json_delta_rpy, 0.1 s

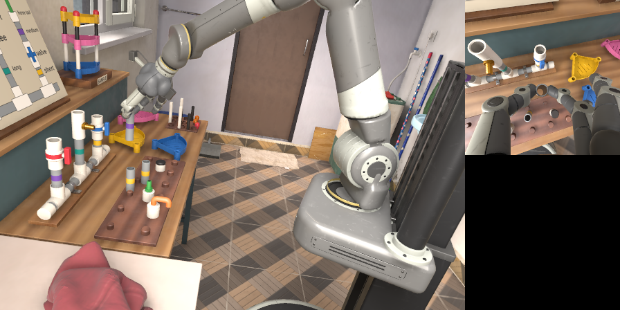R 719 9 206, 57 0 -82, 6 -100 4, 17, tips 0 -23 175, 30 97 176, 0 18 178, -30 97 176. Base. Camera 122 792 544, 29 -86 -42, -91 -38 15

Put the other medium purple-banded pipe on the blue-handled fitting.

{"arm": {"position": {"x": 13.6, "y": 2.4, "z": 15.3}, "rotation": {"roll": 0.1, "pitch": 0.1, "yaw": 0.8}, "grip": 0.01}}
